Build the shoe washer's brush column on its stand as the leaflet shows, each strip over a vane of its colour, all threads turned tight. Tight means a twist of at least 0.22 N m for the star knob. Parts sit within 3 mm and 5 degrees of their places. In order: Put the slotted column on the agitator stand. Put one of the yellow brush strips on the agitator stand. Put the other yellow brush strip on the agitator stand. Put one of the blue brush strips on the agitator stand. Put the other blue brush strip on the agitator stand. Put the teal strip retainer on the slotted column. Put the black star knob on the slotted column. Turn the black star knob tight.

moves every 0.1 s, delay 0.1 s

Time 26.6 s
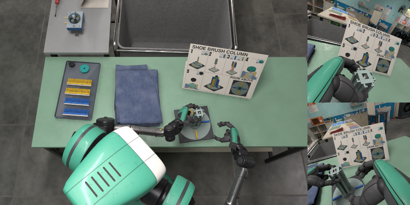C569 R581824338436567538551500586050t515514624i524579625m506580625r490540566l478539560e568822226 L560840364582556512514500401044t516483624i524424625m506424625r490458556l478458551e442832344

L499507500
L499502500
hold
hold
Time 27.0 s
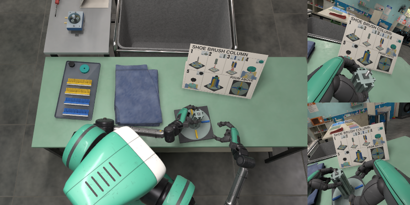C569 R581824338436567538551500586050t515514624i524579625m506580625r490540566l478539560e568822226 L560843364582556512514501401044t516483624i524424625m506424625r490457556l478458550e441832344

Lt502474495i499514498m500514496
Lt500491499i500505500m500505499
L499499500500501500500t500501500i500499500m500499500
Lt500501500
L496497499t500501500i500498500m500498500
L492495499500499500500t500501500i500498500m500498500
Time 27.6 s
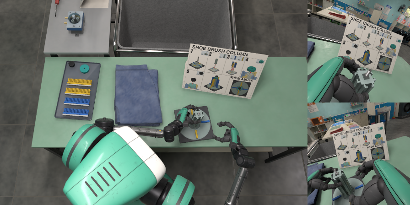C569 R581824338436567538551500586050t515514624i524579625m506580625r490540566l478539560e568822226 L560843364582556511513500401049t515486624i524422625m506423625r490457556l478458550e441832344

L486491498t500505500i500494500m500495500r500501502l500501501
L481487498t500510500i500489500m500489500r500503503l501503503
L477487504499500501500t500512500i500489500m500489500r500502506l500501504
L475488512499499502500t500507500i500493500r500501504l500501503e480495510
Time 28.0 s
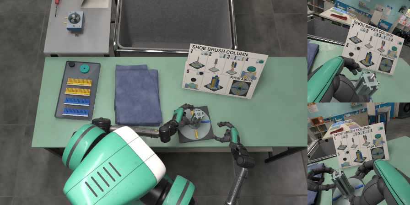C569 R581824338436567538551500586050t515514624i524579625m506580625r490540566l478539560e568822226 L552838364581557511514500401068t515495624i524412626m506413626r490460559l478461553e435832345

L475492524499497503500t500502500r500500503l500500506e480492514
L477495536498496503500t500499500r500499504
L479500547498496504500
L479503555498495505500t500499500r500499503
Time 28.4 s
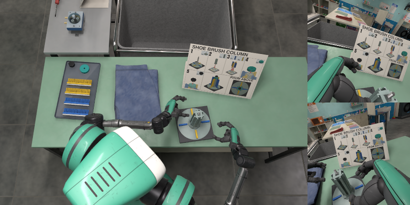C569 R581824338436567538551500586050t515514624i524579625m506580625r490540566l478539560e568822226 L542835376579560514518498402073t515498624i524410626m506410625r490460563l478461558e428830349

L479504558497494505500r500500502l501500501e488486517
L479504558497494505500e490485518
L479504558497495506500r500501501e493485516
L479504559497494506500e496486514
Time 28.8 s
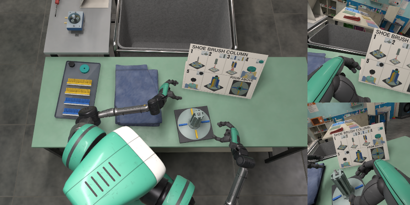C569 R581824338436567538551500586050t515514624i524579625m506580625r490540566l478539560e568822226 L533838401573567517526496404072t515497624i524410626m506410625r490459566l479461560e423824356

L479503558498494505500e499486514
L478505555498494505500e499487513
L473505546498494505500
L466504536498494505500
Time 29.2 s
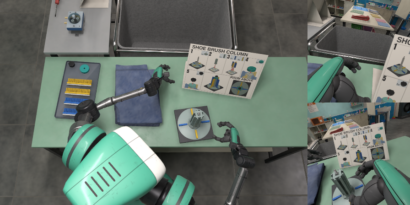C569 R581824338436567538551500586050t515514624i524579625m506580625r490540566l478539560e568822226 L523840426566573520535495406072t515497624i524410626m506410625r490460566l479461560e422818362

L457504521498494505500
L449504508498494505500e465492497
L443504498499494504500e456490493
L440505493499494504500e452487489
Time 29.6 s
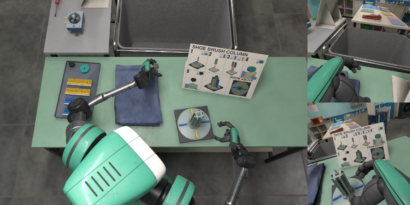C569 R581824338436567538551500586050t515514624i524579625m506580625r490540566l478539560e568822226 L504842433558578523543495410072t515497624i524410626m506410625r490460566l479461560e412815363

L439505491499494504500e451483487
L440505490498494504500e452477486
L440506490498495505500e453470486
L440505490498495505500
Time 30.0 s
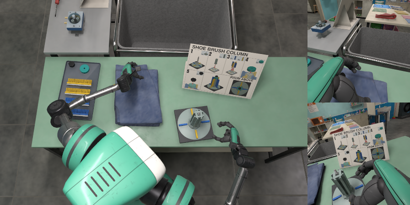C569 R581824338436567538551500586050t515514624i524579625m506580625r490540566l478539560e568822226 L477844430552581527551496414072t515497624i524410626m506410625r490460566l479461560e391808357

L439506490498494504500
L439505490498494504500
L441506491498495505500
L443507492498497506500
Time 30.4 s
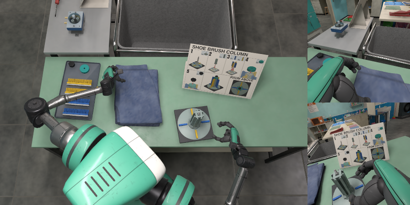C569 R581824338436567538551500586050t515514624i524579625m506580625r490540566l478539560e568822226 L447846425543585530559498419072t515497624i524410626m506410625r490460566l479461560e371779351

L448509495498501507500e499430500
L453510498498505509500e502448497
L457512502498510512500e503466497
L461514504498514513500e504477499
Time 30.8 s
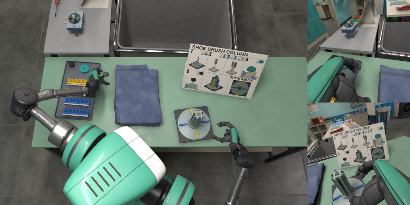C569 R582824338436567538551500586050t515514624i524579625m506580625r490540566l478539560e568822226 L426851425533591525553504415072t515497624i524410626m506410625r490460566l479461560e371755351

L464516505497516513500e505485501
L465516506497516514500
L466516506497517513500
L466515506496518512500
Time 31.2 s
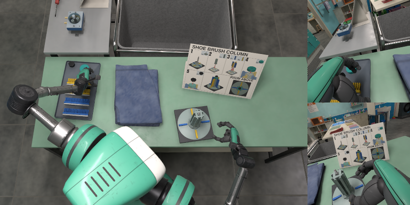C569 R581824338436567538551500586050t515514624i524579625m506580625r490540566l478539560e568822226 L412857426521596516532508406072t515497624i524410626m506410625r490460566l479461560e372751351

L466516506495518512500
L467515506495517511500
L470514505495515510500
L474512504496513508500
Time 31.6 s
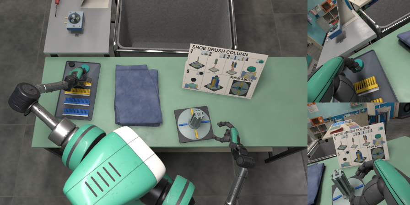C569 R581824338436567538551500586050t515514624i524579625m506580625r490540566l478539560e568822226 L397864428508600504506504400072t515497624i524410626m506410625r490460566l479461560e374751353

L482508503497510506500
L489505502498506504500
L494502501
L498500501500501500500
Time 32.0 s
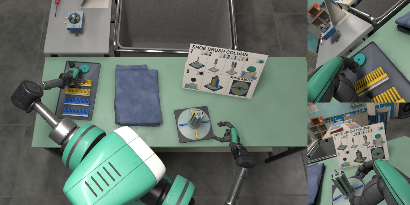C569 R581824338436567538551500586050t515514624i524579625m506580625r490540566l478539560e568822226 L390867429500600499492499400072t515497624i524410626m506410625r490460566l479461560e376752356

hold
hold
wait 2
Le496504497
hold
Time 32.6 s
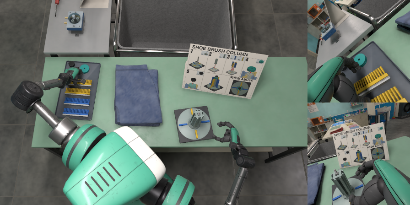C569 R581824338436567538551500586050t515514624i524579625m506580625r490540566l478539560e568822226 L390867429500600499492499400072t515497624i524410626m506410625r490460566l479461560e375753355

Le494504494
L500500500e493506493
Le492509493
Le493507493
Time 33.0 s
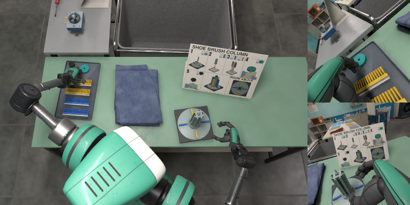C569 R581824338436567538551500586050t515514624i524579625m506580625r490540566l478539560e568822226 L390867429500600499492499400072t515497624i524410626m506410625r490460566l479461560e373755353

Le493508493
L500500500e492509491
Le493509492
Le494508493
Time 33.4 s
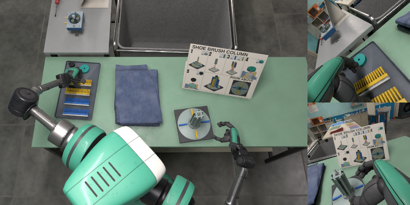C569 R581824338436567538551500586050t515514624i524579625m506580625r490540566l478539560e568822226 L390867429500600499492499400072t515497624i524410626m506410625r490460566l479461560e370759349

L501500500e494509493
Le494508492
L500499500e495507493
Le496508495
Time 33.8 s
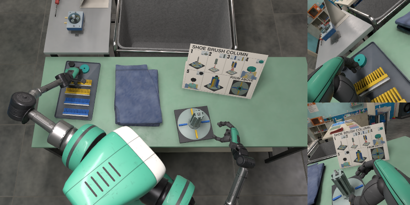C569 R581824338436567538551500586050t515514624i524579625m506580625r490540566l478539560e568822226 L390867429500600499492499400072t515497624i524410626m506410625r490460566l479461560e367762346

L500499501e496506494
L501500501501500500500e496507494
L500500500e497507496
Le498504497
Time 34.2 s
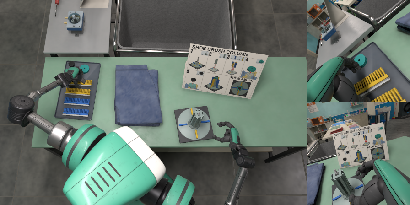C569 R581824338436567538551500586050t515514624i524579625m506580625r490540566l478539560e568822226 L390867429500600499492499400072t515497624i524410626m506410625r490460566l479461560e366764345

hold
hold
Lt500498500i500501500m500502500
L500500500500501500500t500495500i500504500m500505500
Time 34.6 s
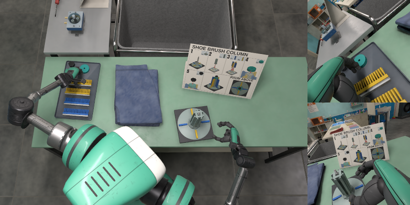C569 R581824338436567538551500586050t515514624i524579625m506580625r490540566l478539560e568822226 L390867429500600499492499400072t515497624i524410626m506410625r490460566l479461560e366765344

L498504501500500501500
L497509502t500495500i500504500m500505500
L496513502t500496500i500504500m500505500
L496515502t500496500i500504500
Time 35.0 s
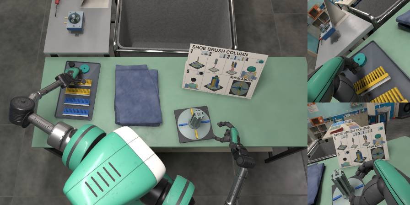C569 R581824338436567538551500586050t515514624i524579625m506580625r490540566l478539560e568822226 L389871430499600499492499400061t515491624i524415626m506416626r490460566l479461560e366767345

L498513503t499500500i499500500m500501500
L499509504t500492500i499504500m500504499r500500499l500500499
L501505506t500499500i500502500m501501500r500500501l500501500
L501501508t500494500i500503500m500503500r500500499l500500499
